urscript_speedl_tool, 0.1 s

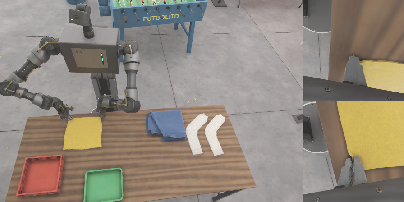R -554 1422 784, 26 97 -5, 13 -9 -99, 6. L -311 1419 811, -23 97 -12, 13 -9 -99, 0. Base. Camera 2239, 6 82 57, 100 -8 0

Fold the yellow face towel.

speedl(in_tool([0.000, 0.000, 0.000, 0.00, 0.00, 0.00]), a=5) # right
rq_move(237) # right
speedl(in_tool([-0.012, 0.008, -0.019, 0.03, -0.01, 0.00]), a=5) # left
rq_move(255) # left
set_base([0.000, 0.000, 0.00])
